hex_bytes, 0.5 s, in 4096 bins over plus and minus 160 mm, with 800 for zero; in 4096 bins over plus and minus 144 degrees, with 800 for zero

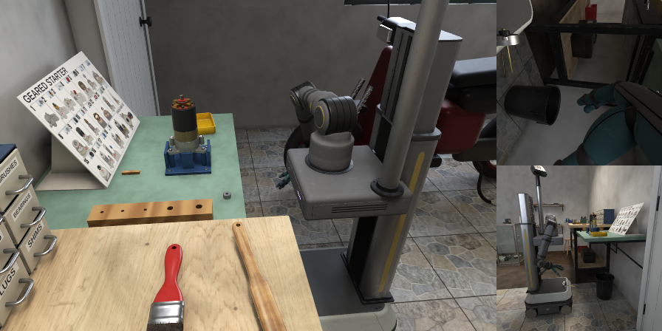R 138 851 1238, -71 70 0, -14 -14 -98, 81, tips 13 -10 103, 20 88 105, 6 88 106. Base. Camera 1379, 0 53 85, 100 0 0

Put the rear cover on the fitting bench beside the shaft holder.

9557BE95C800800800000800800800800800800800800800800800800
